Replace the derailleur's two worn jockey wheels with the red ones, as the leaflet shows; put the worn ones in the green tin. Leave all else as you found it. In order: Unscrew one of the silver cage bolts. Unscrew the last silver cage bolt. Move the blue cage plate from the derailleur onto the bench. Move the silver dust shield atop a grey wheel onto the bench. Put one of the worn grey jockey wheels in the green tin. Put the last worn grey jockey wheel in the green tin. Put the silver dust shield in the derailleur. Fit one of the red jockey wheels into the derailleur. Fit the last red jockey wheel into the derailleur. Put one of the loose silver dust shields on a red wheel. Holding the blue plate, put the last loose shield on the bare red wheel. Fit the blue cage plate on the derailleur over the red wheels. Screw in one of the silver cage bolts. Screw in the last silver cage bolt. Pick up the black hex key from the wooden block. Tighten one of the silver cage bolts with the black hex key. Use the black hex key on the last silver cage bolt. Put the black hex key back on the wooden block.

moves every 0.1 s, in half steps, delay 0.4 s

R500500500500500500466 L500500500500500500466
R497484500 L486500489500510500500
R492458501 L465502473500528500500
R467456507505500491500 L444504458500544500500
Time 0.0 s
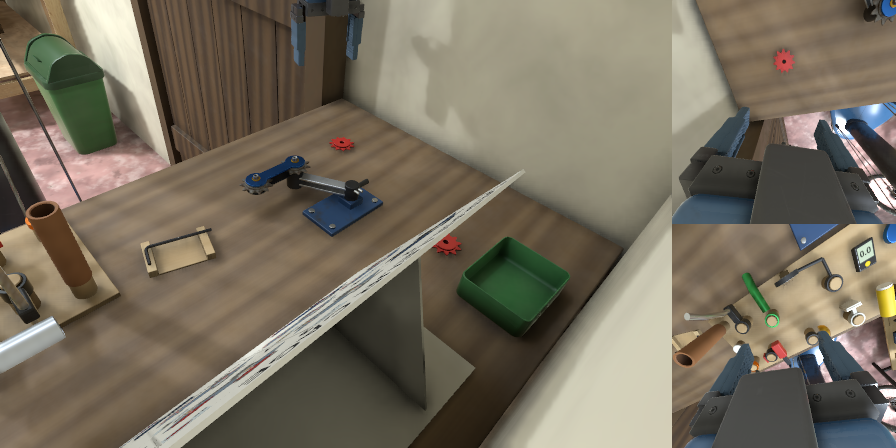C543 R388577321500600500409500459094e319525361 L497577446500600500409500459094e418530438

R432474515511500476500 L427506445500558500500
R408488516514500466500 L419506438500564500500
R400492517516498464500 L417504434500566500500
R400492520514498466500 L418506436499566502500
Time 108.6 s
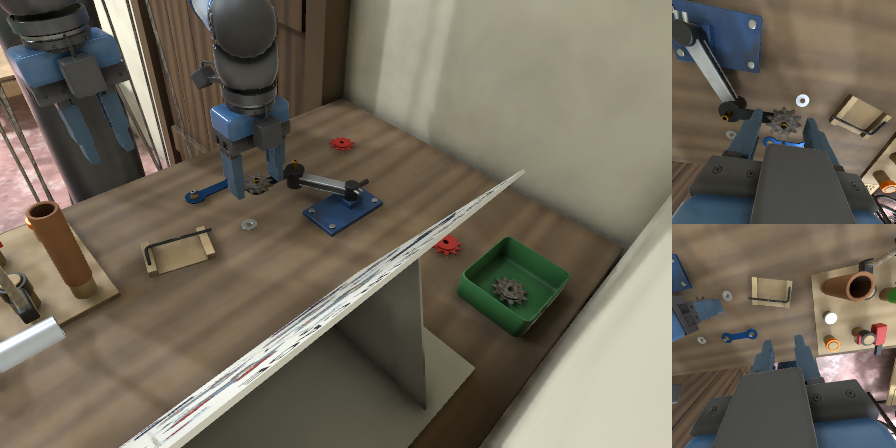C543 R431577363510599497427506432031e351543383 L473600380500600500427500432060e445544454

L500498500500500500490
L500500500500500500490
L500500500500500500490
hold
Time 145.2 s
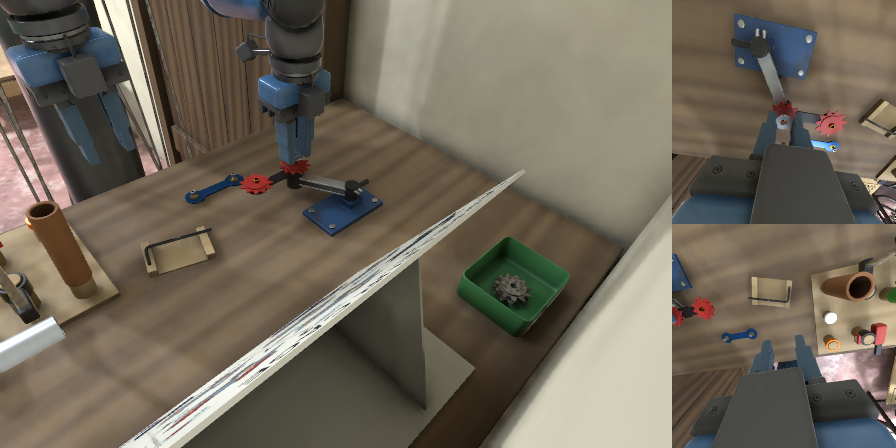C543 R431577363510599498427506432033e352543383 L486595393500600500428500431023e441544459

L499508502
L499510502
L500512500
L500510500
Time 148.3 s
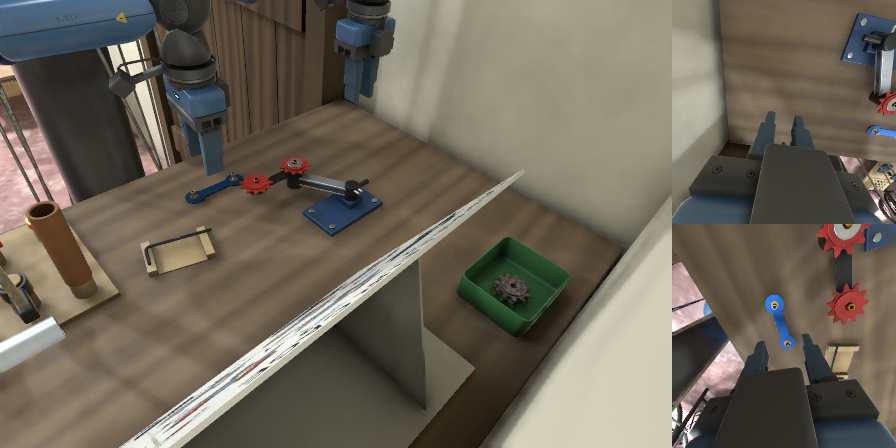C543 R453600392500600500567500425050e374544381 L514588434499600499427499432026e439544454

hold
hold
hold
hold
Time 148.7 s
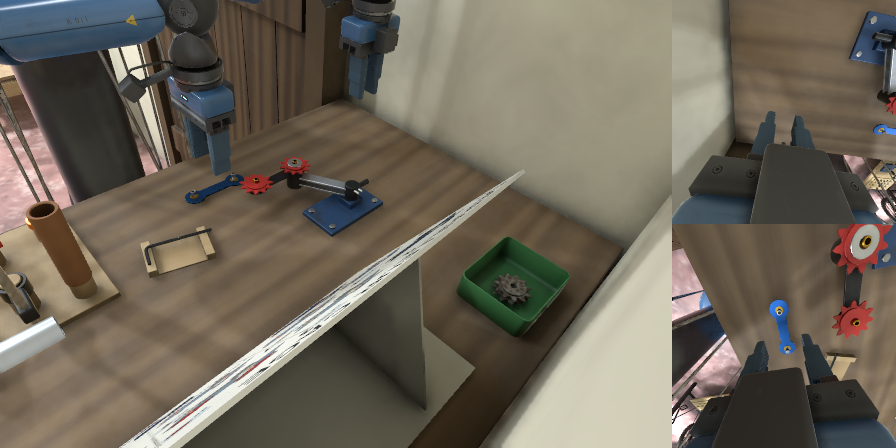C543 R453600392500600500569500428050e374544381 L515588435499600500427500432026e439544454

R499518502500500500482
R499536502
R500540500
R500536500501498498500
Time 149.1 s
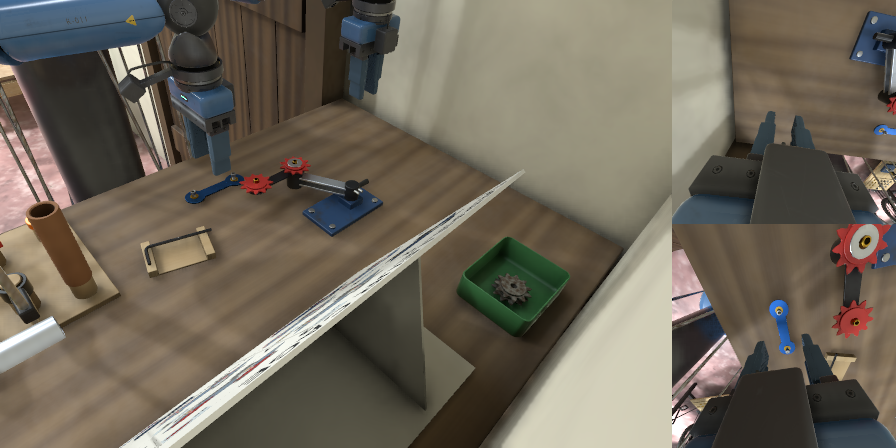C543 R453600392500600500569500428050e374544381 L515588435499600500427500432026e439544454

R500530500
R500524500
R500518500
R500516500
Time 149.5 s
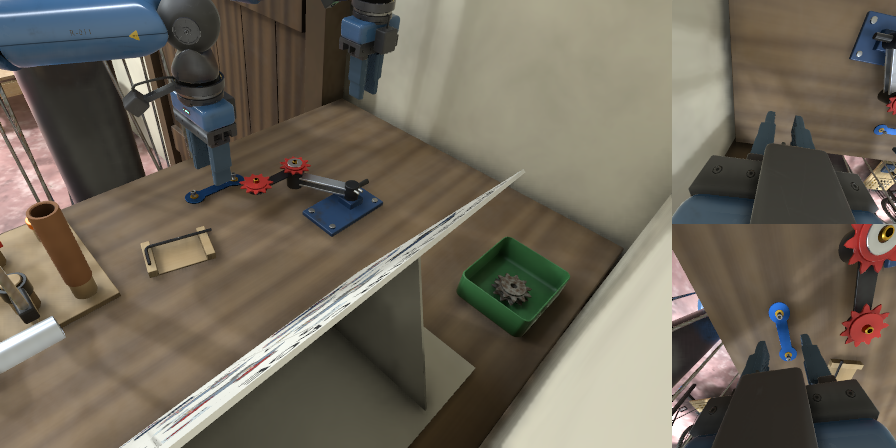C543 R453607392500600500569500428033e374544381 L515588435500600500427500432026e439544454

R500510500
hold
hold
R500500500500500500468
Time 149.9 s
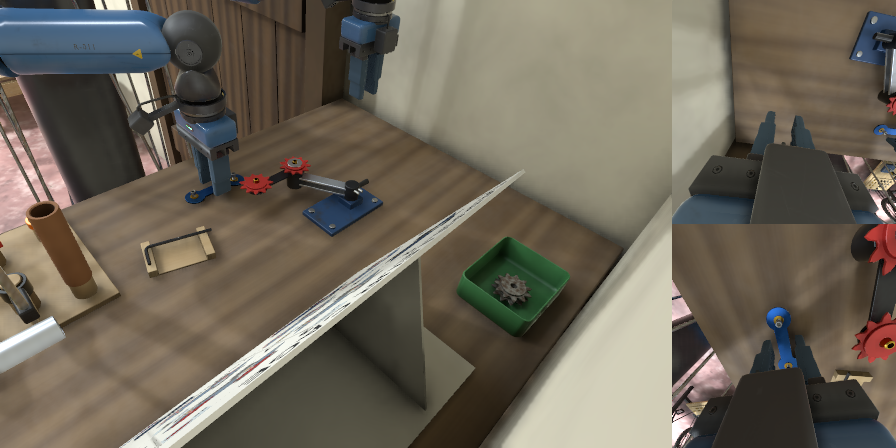C543 R453613392500600500570500428032e375544381 L515588435500600500427500432026e439544454

hold
hold
hold
hold
hold
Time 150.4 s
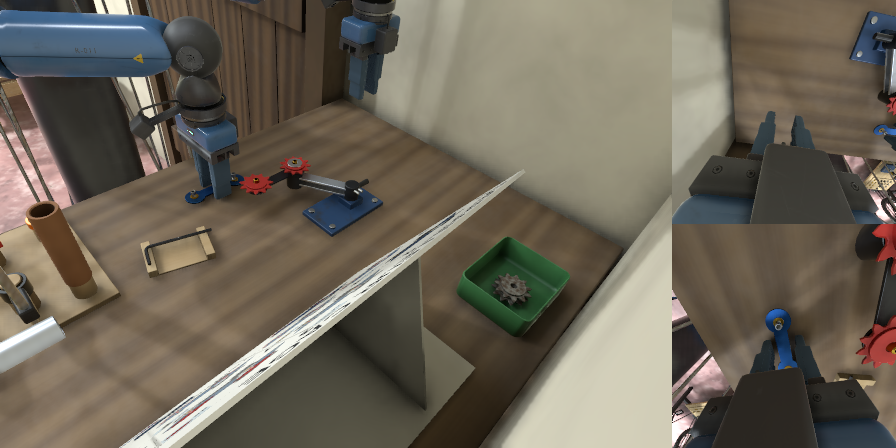C543 R453613392500600500570500428030e375544381 L515588435499600500427500432026e439544454

R500494500
R500484500
R497474500
R500462500
R501446498
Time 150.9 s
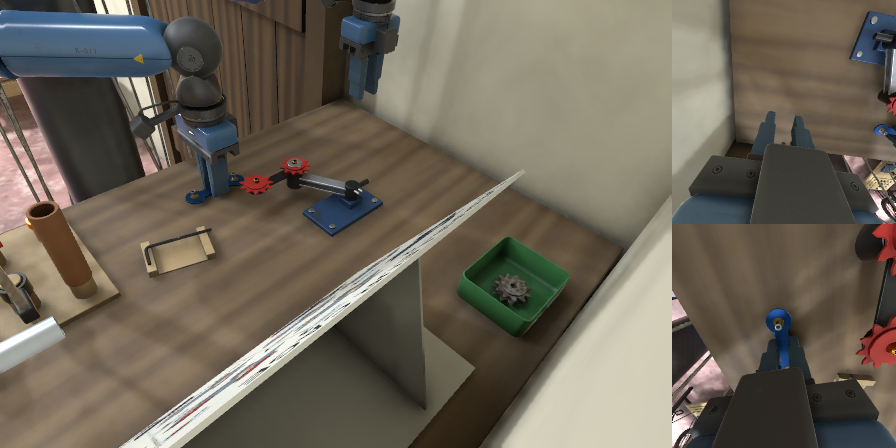C543 R453613392500600500570500428017e375544381 L515588435499600500427500432026e439544454

R501426498
R511424489
R530436472
R546458455
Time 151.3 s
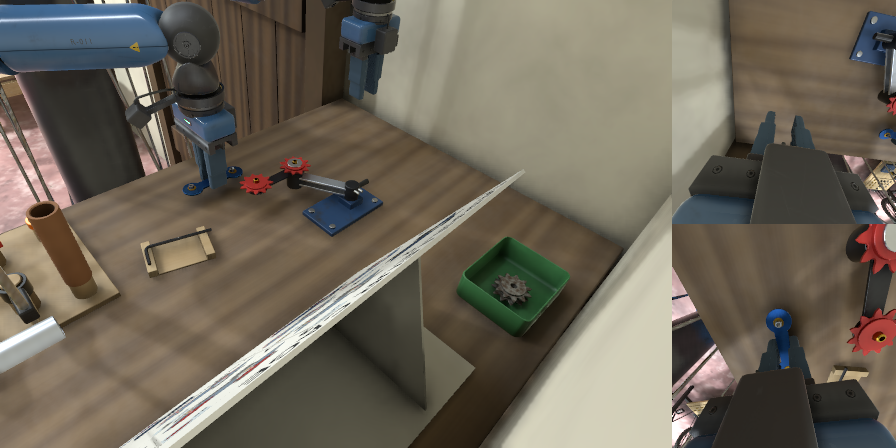C543 R453606392500600500570500428017e374544381 L515588435499600500427500432026e439544454

R557482443
R555496444
R543500455
R528500471
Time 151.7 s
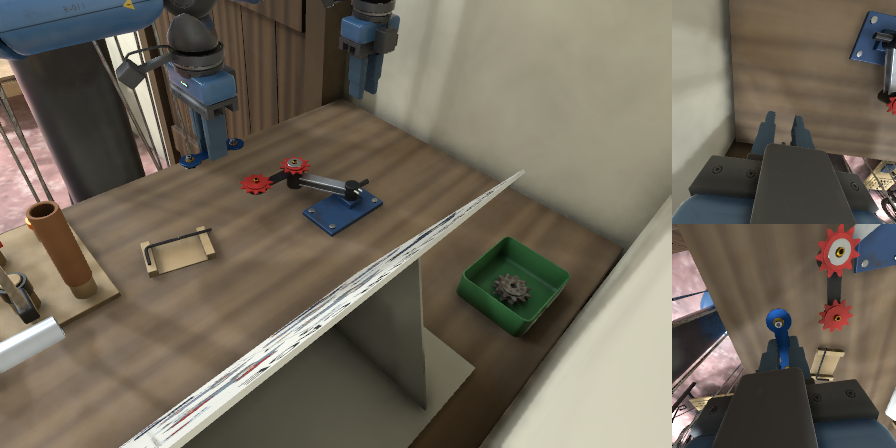C543 R458591388501600500570500428017e380544380 L515588436500600500427500432026e439544454

hold
R501498498
hold
hold
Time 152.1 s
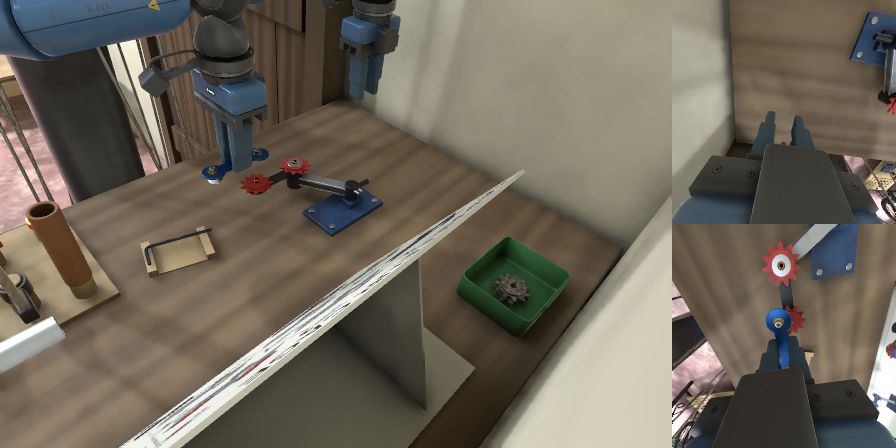C543 R468590377500600500570500428017e389542379 L515588435499600500427500432026e439544454

hold
hold
hold
R491496475 L480500484498498496512
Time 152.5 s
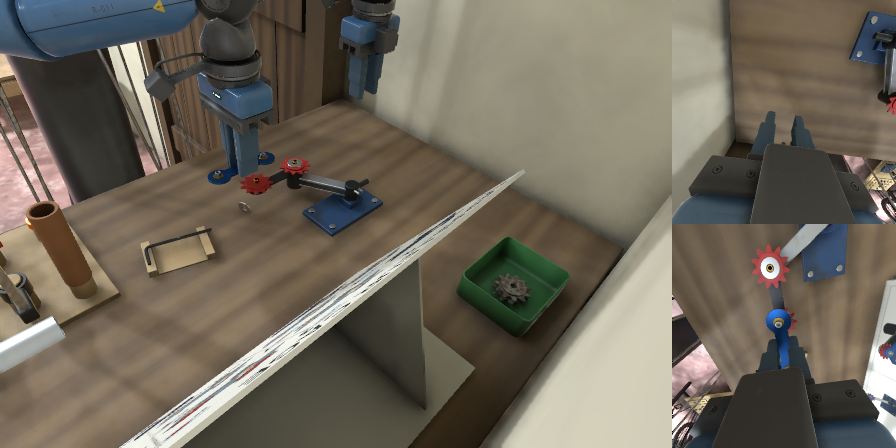C543 R469590376500600500570500428017e390542379 L515588435500600500427500432026e439544454

R484492449 L456502462495496493500
R479488430 L432504444492494491500
R476484420 L418506430491492488500
R476484417 L410506424490490487500
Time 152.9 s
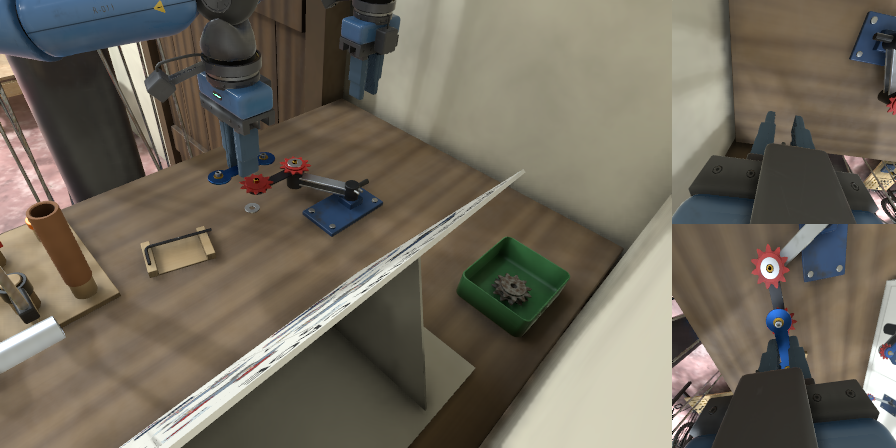C543 R469590375500600500570500428017e389542378 L515588435500600500427500432026e437544455

R476486420 L410506424489490489500
R478488424 L413506429489492489500
R480488428 L421506432489492489500
R484490439 L422506434489492491500
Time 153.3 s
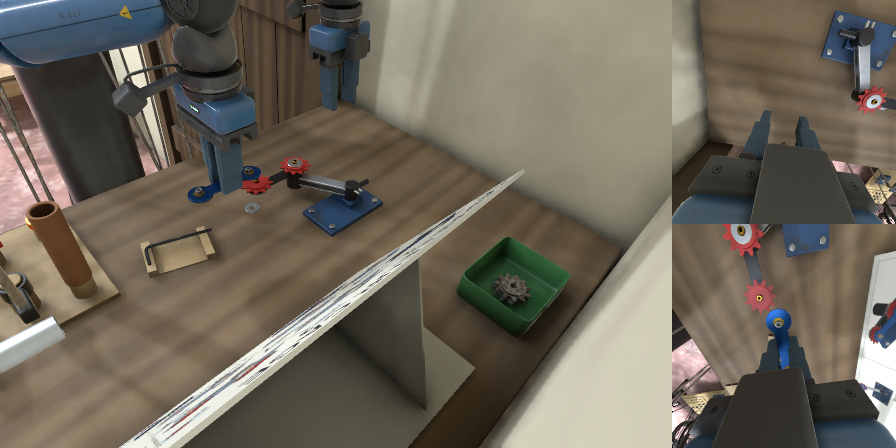C543 R464587359501600501570500428017e386542375 L499589422508600495431502428038e424541467

R487492452 L421506432489494491500
R492494468 L419510431489494491500
R497496485 L421516430487492490500
L430522440489494491500
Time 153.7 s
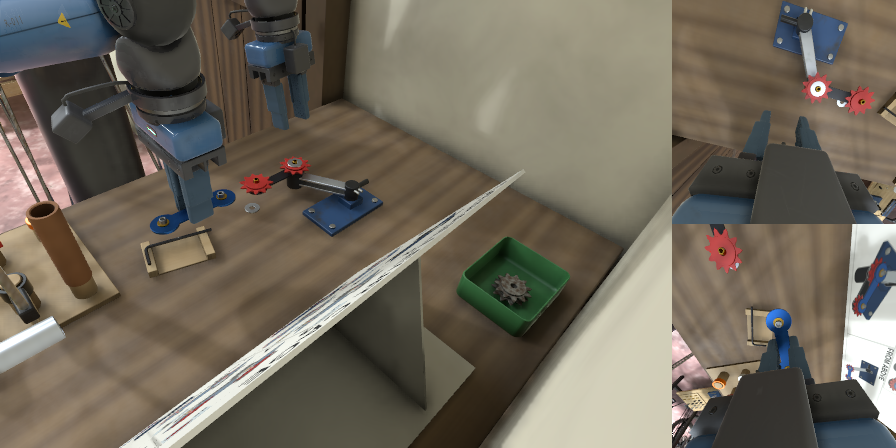C543 R459585343500600500570500428017e386542371 L480590406518598488436503423038e430538482

L454530461492496497500
L476528481
L492514494
hold
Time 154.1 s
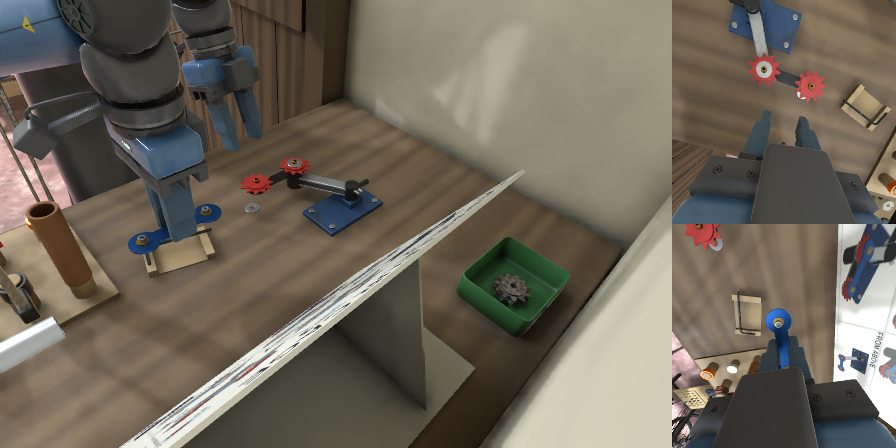C543 R457584337500600500570500428017e386542370 L462593391527595482440501420038e446540481

hold
hold
hold
L515512491490498484496
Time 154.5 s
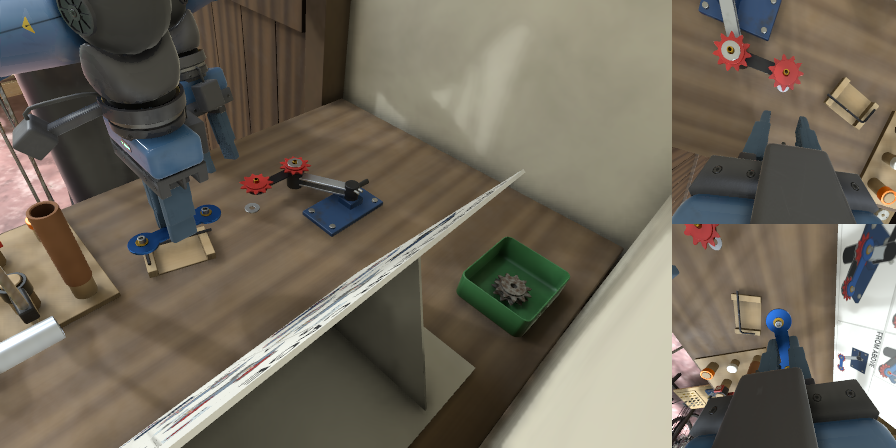C543 R457584337500600500570500428017e386542370 L458598388527594480441500419038e447541479

L530526485480494467500
L535532484475492460500
L536532483473492460500
L531528484478496470500
L524522486486498479500
